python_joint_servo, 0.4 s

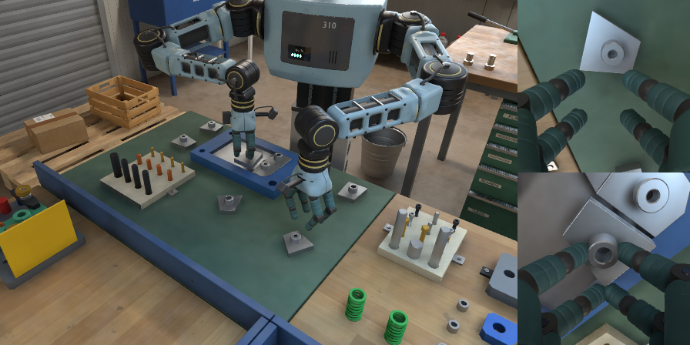R joints 72 48 -86 131 75 -91 54, 340 -126 948, 0 0 -100, 88 47 0, 17, tips 19 -17 131, 19 16 131, -19 7 127, -19 -4 127. L joints 85 25 -91 74 -94 86 -71, 551 114 961, 0 0 -100, -50 -86 0, 28, tips 19 22 131, 19 -22 131, -19 -22 131, -19 22 131. Torso joints 746. Base. Camera 1252 258 1570, -77 -28 -57, -35 94 1
right.servo_j([1.259, 0.843, -1.499, 2.278, 1.301, -1.583, 0.939])
right.gripper.move(0.017)
right.move_thumb(0.019, -0.017, 0.131)
right.move_index(0.019, 0.016, 0.131)
right.move_middle(-0.019, 0.007, 0.127)
right.move_ring(-0.019, -0.004, 0.127)
left.servo_j([1.475, 0.434, -1.588, 1.293, -1.640, 1.492, -1.235])
left.gripper.move(0.028)
left.move_thumb(0.019, 0.022, 0.131)
left.move_index(0.019, -0.022, 0.131)
left.move_middle(-0.019, -0.022, 0.131)
left.move_ring(-0.019, 0.022, 0.131)
torso.move(0.746)
base.move(0.000, 0.000, 0.000)

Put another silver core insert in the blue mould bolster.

right.servo_j([1.260, 0.845, -1.496, 2.279, 1.305, -1.583, 0.937])
right.gripper.move(0.003)
right.move_thumb(0.019, -0.002, 0.125)
right.move_index(0.019, -0.008, 0.120)
right.move_middle(-0.019, -0.006, 0.121)
right.move_ring(-0.019, 0.008, 0.121)
left.servo_j([1.434, 0.391, -1.606, 1.252, -1.668, 1.442, -1.228])
left.gripper.move(0.027)
